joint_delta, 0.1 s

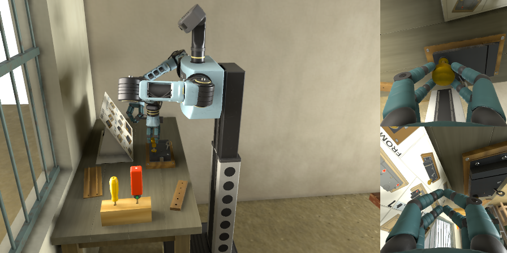R joints 94 95 -119 125 106 -46 -148, 362 -262 160, 16 55 -82, -96 28 0, 0, tips 18 -6 131, 19 7 130, -19 5 130, -19 -8 130. L joints 95 2 -113 116 -96 67 14, 258 -49 140, 0 0 -100, -17 -99 0, 27, tips 19 21 130, 19 -23 130, -19 -22 131, -19 21 131. Torso joints 802. Base. Camera 277 1361 830, -13 -91 -40, -99 13 2

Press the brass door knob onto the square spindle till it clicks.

Rt500502499i500496499m500496499r500504499 L492503494490502494487485t500492498i500516495m500516495r500484494 B500500500
